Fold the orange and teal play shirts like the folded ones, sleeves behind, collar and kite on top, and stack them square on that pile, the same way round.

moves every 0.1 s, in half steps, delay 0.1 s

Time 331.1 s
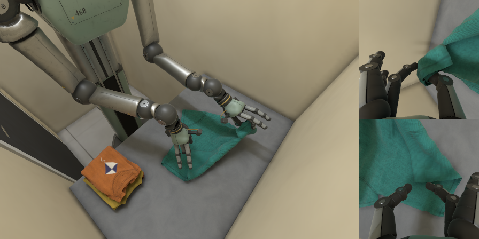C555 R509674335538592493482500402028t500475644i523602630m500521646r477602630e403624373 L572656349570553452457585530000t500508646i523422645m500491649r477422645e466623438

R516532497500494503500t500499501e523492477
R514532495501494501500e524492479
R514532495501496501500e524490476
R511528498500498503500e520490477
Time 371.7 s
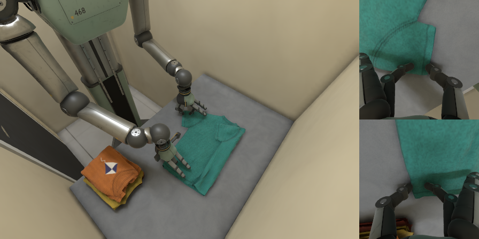C555 R484690325507600496580492440023t500477645i523599632m500518647r477603629e399623357 L506691396506599490401507508022t500522645i523399630m500482646r477397629e450625474

Rt500504500m500495500 Lt500496500m500505500
Rt500504500m500495500 Lt500496500m500505500
Rt500504500m500495500 Lt500496500m500505500
Rt500504500m500495500 Lt500496500m500505500
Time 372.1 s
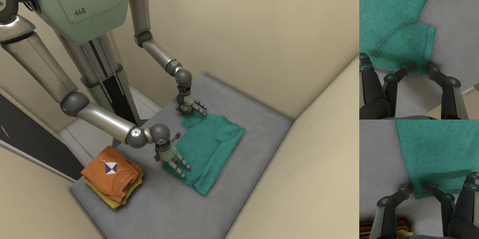C555 R484690325507600496580492440014t500480645i523599632m500513647r477603629e399623357 L506691395506599490401507507013t500519645i523399630m500488647r477397629e450625474

Rt500504501m500495500 Lt500496500m500505500
R499504501m500494500 Lt500496500m500505500
Rt500504500m500494499 L500504503t500496500m500505500
R499506501t500505500m500494499 Lt500496500m500506500
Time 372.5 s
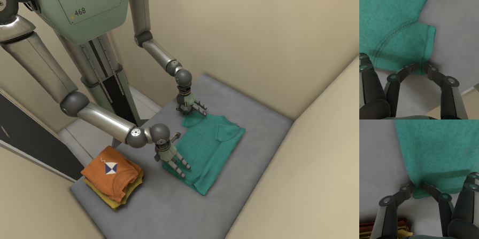C555 R484690325507600496580492440007t500483645i523599632m500508647r477603629e399623357 L506691395507599490401507507006t500516645i523399630m500493647r477397629e450625474

Rt500506500m500494500 Lt500495500m500506499
Rm500494500 Lm500506499
R499504501t500505500 L501506501t500495500
Rt500506499m500498499 Lt500496498i500499499m500507497r500501501
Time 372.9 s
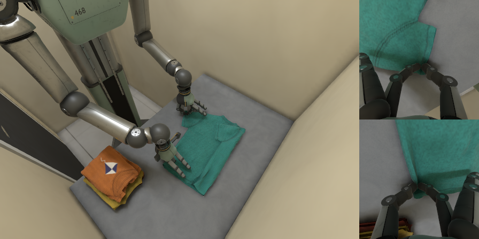C555 R484690325507600496580491440000t500486646i523599632m500504648r477603629e399623357 L506691396507599490401508507000t500514645i523399630m500496648r477397629e450625474

Rt500503499m500496498 Lt500491496i500502501m500514493r500505504
Rt500507497i500502498m500488495r500498502 L500504503t500486494i500505504m500521489r500506505
Rt500511495i500499501m500481491r500495504 L500504503i500507505m500521488r500506505
R499504501t500515493i500496503m500476487r500494505 Li500506504r500506505
Ri500494504r500494505 Li500503502r500506505
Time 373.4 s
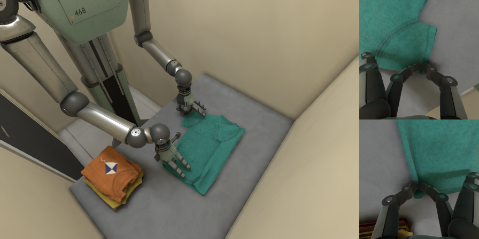C555 R484690325507600496580491440000t500487646i523598633m500504648r477601630e399623357 L506691396507599490401508507000t500514645i523406637m500498647r477402633e450625474

Ri500494505r500494505 Li500501500r500507505
Ri500493504r500493505 L500506503r500507504
Ri500493504r500493505 Li500498499r500506504
R497506503i500493504r500493504 Lr500507504
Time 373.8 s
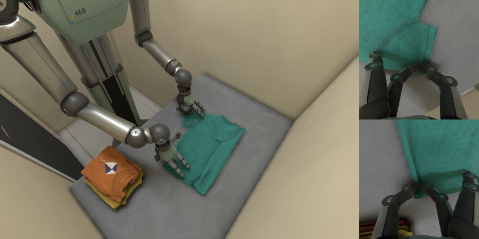C555 R484690325508600496580491440000t500487646i523591638m500504648r477594636e399623357 L506691396507599489401508507000t500514645i523414642m500498647r477410639e450625474

Ri500493504r500493504 L500504503r500507504
Ri500493504r500493504 Lr500505502
Ri500494503r500493504 Lr500504502
Rr500493504 L500506503r500503501
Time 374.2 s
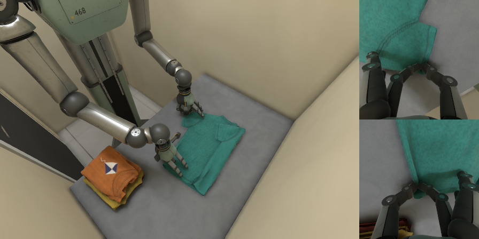C555 R484690325508600495580491440000t500487646i523583643m500504648r477585641e399623357 L506691396507599489401508507000t500514645i523412640m500498647r477418643e450625474

R497504503i500497501 Lr500504502
hold
R497506503
L500504503
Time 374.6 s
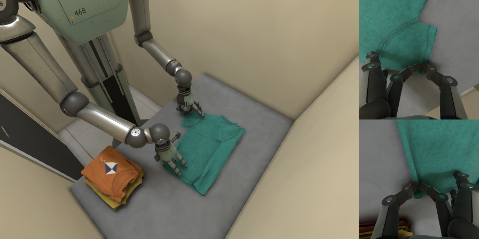C555 R484690325508600495580491440000t500487646i523578645m500504648r477578645e399623357 L506691396507599489401508507000t500514645i523411640m500498647r477422645e450625474

hold
hold
L500506503
R497504503
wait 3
R499502501 L503496500500502500500
R499498501499500499500 L506486497499504499500
R500494500 L507478493499506499500
R501490499 L507474493500506497500
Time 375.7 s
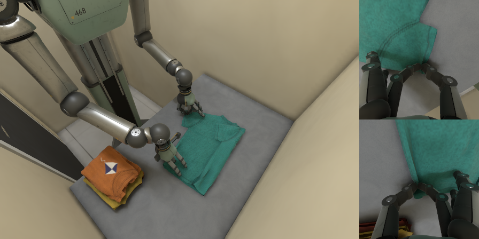C555 R485690325508600495580491440000t500487646i523578645m500504648r477578645e398623357 L507690395507599489401508509000t500514645i523411640m500498647r477423645e450625474

R503486497500500497500 L509472492499508496500
R503486497 L513472491497510494500t500490496m500515492
R503490497499500499500 L516474488497510497500t500493497m500510495
R503490497497500497500 L518476487497510497500r500499499
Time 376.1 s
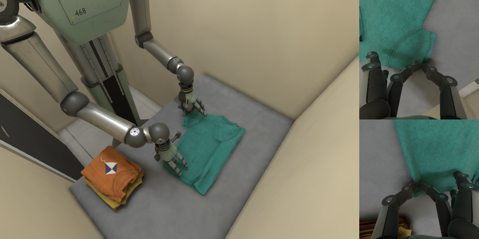C555 R485688325509599495579490440000t500487646i523578645m500504648r477578645e399623357 L510684393509599488402511515000t500514645i523411640m500498647r477423645e451626473

R504490496 L518478487499510496500t500493498i500499499r500498499
R504490496499500499500 L516478488499508496500
R506492497499500499500 L516482488497508497500r500498499
R504494499499500499500 L515486489499506499500
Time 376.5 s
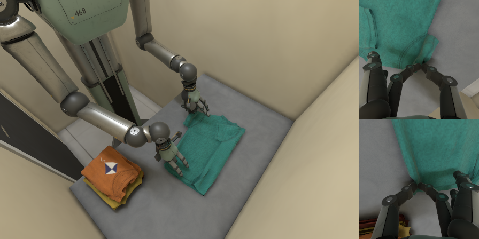C555 R487686323511599494579488440000t500487646i523578645m500504648r477578645e399623357 L514679390510598486403513521000t500514645i523413641m500497647r477421645e452626469

R501496499 L507492496500504497500
L501496499
Lt500493497
hold
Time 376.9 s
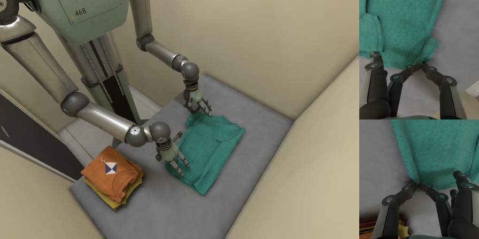C555 R487685323511599493579487440000t500487646i523578645m500504648r477578645e399623357 L516678389511598485404515525000t500514645i523414642m500497647r477420644e453626467

hold
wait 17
R501494499499500499500 L504488496499504499500
R504492496 L512476489499510496500
R506490495500498497500 L516468485500512494500
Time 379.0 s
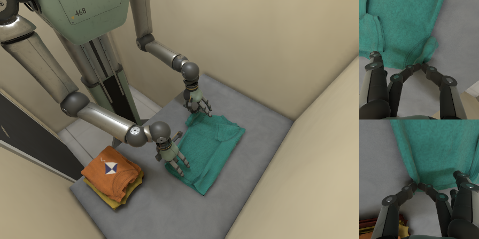C555 R488685323512599493579487440000t500487646i523578645m500504648r477578645e399623357 L517677388512598484405515526000t500514645i523414642m500497647r477420644e453626467

R506490495500498497500 L519470485500514494500
R506490495 L521470484500516494500
R506490495499500499500 L522470483499516493500
R507492493499498499500 L525474483499516493500
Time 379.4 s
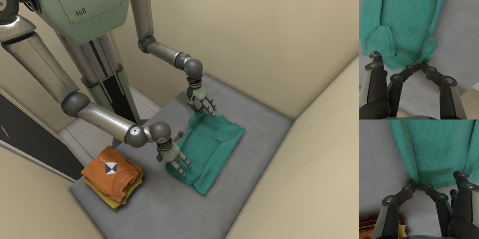C555 R489683322513599493579485441000t500487646i523578645m500504648r477578645e400622356 L521670385514598483409519536000t500514645i523414642m500497647r477420644e456627463

R509492492499498499500 L525476483499518493500
R510492493499500499500 L525480480498518491500
R510494493499500496500 L529484479499518490500
R510496493 L531486478499518490500
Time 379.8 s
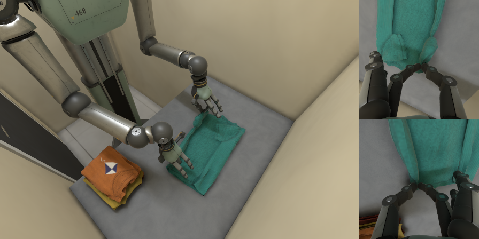C555 R492682320514599492580484442000t500487646i523578645m500504648r477578645e402622355 L527666380517596480415525547000t500514645i523414642m500497647r477420644e459627458

R509496492499498499500 L531490478499518493500
R509498492499498499500 L531496478500518494500
R509498492 L532500476502518493500
R510500493499500499500 L532504476503518495500
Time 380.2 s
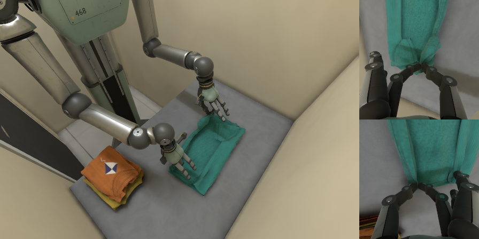C555 R494681318516598491580482443000t500487646i523578645m500504648r477578645e403621353 L534664375519595477424529558000t500514645i523414642m500497647r477420644e464626453

R510500493 L532510476503518495500
R510500491500500497500 L534516475503518495500
R510500493500500497500 L534518478503516495500
R509502495499500499500 L531520478503516495500
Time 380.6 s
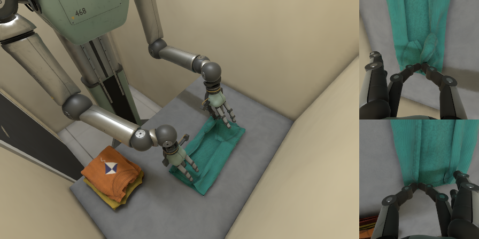C555 R497682316517598491580481443000t500487646i523578645m500504648r477578645e405620351 L542667370520595477434530569000t500514645i523414642m500497647r477420644e472625449

R509502495499500499500 L529524479504516496500
R507502493 L528524480503514497500
R507504493499500499500 L527526482502514496500
R507504493 L522526483502512496500
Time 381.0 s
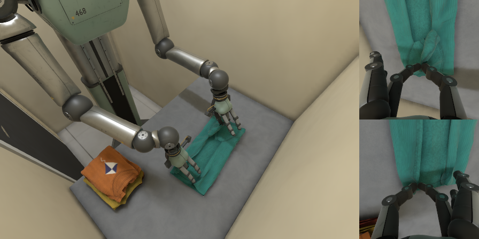C555 R499682314518598491580480443000t500487646i523578645m500504648r477578645e406619349 L549672365520595477443530577000t500514645i523414642m500497647r477420644e481623446

R504504496499500499500 L521522487502510496500
L512512492
R500498500
hold
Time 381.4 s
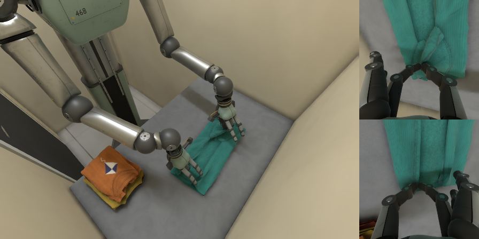C555 R500684313519598490579479443000t500487646i523578645m500504648r477578645e406618347 L553677361521595477450530581000t500514645i523414642m500497647r477420644e486621445

hold
hold
hold
R503500497 L500502497500502500500
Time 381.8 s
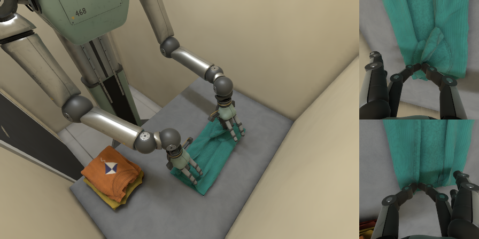C555 R501683313519598490579479443000t500487646i523578645m500504648r477578645e407618347 L553677362521595477450530581000t500514645i523414642m500497647r477420644e486621445

R506500495 L503504495
R507500493 L506506495501502499500
R510500493 L507508496501504499500
R512500492499502499500 L507510496
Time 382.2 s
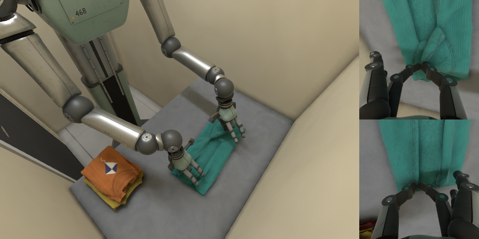C555 R502684312519598490579479443000t500487646i523578645m500504648r477578645e408617346 L554678360521595477451530582000t500514645i523414642m500497647r477420644e488620444

R512500492 L506510495500504500500
R510500493 L506508495
R510500493 L506506495501502499500
R509500492 L504506496501502499500
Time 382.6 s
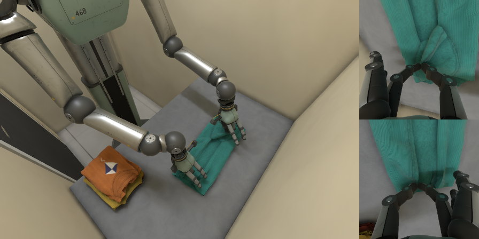C555 R505684310519598489579478442000t500487646i523578645m500504648r477578645e411615345 L556681359520595477453530583000t500514645i523414642m500497647r477420644e490619443

R507500493 L504506496
R504498499500500497500 L501502499499502499500
R500498500
hold
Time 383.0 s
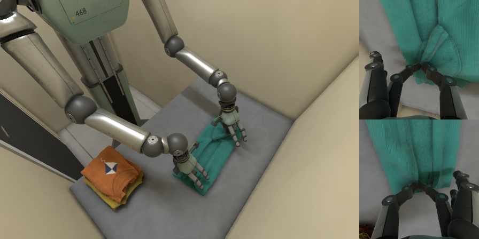C555 R507685309520597489578477442000t500487646i523578645m500504648r477578645e412614344 L557682358521595477455530584000t500514645i523414642m500497647r477420644e492618442

hold
hold
R500498500t500513494i500502499m500480489r500502499 L500498500t500495498m500508496r500498499
R501498499t500503497i500511495m500495495r500510494 L501498499t500502499i500489492m500497499r500490495
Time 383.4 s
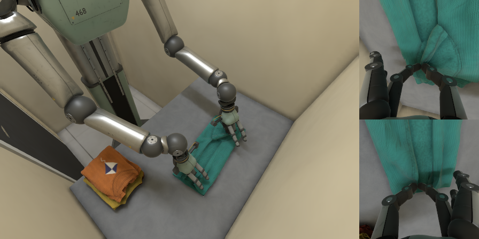C555 R507685309520597489578477442000t500487646i523578645m500504648r477578645e412614344 L557682358521595477455530584000t500514645i523414642m500497647r477420644e492619443

R504498499t500491499i500519489m500513498r500514492 L503496497t500510500i500490493m500483500r500486492
R506496497t500486500i500522485m500521499r500518488 L503496497t500513500i500484488m500477500r500483489
R504496496t500484500m500523500r500513491 L504496496t500512500r500487491
R504498496t500490500m500514501r500511491 L503496497i500491493r500490492
